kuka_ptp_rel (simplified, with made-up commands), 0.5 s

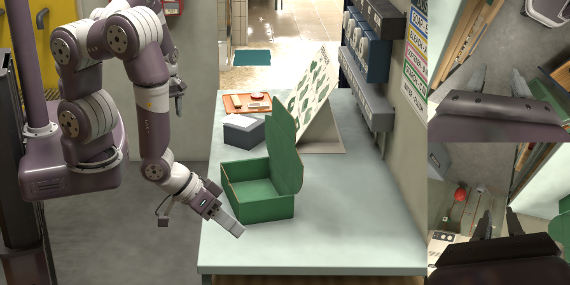R joints 49 1 60 119 -31 -46 -26, 334 -385 192, 68 -23 -70, 0 95 -31, 33. L joints 46 63 -8 103 -1 23 56, 355 497 92, -1 1 -100, -98 -19 1, 52. Torso joints 852. Base. Camera 50 -1375 909, 21 87 -44, 97 -25 -3

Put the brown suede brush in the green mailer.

R: PTP_REL {A1 0.07, A2 0.01, A3 -0.01, A4 0.00, A5 -0.08, A6 -0.01, A7 0.01}
L: PTP_REL {A1 0.14, A2 -0.04, A3 0.03, A4 0.07, A5 0.93, A6 -0.12, A7 -0.99}
SET_base({forward 25.0, left 73.3, turn_left -3.70})
